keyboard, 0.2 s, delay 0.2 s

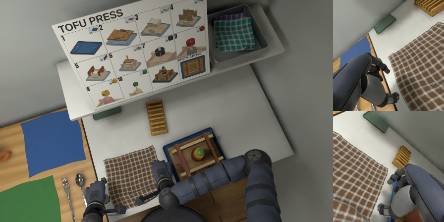R -26 1104 71, 0 100 1, -26 -1 96, 33, tips 15 14 124, 15 80 125, 6 43 74, -10 40 66, -22 39 59. L -238 1105 1, 7 100 3, 27 1 -96, 32, tips 15 -14 125, 15 -79 126, 6 -44 74, -10 -40 66, -22 -39 60. Base. Camera 1180, 1 96 30, 100 -1 0

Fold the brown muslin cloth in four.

R> a1 f14 w3 thumb -1 -1 0 L> a2 f13 w6 e1 z2 thumb 0 1 0
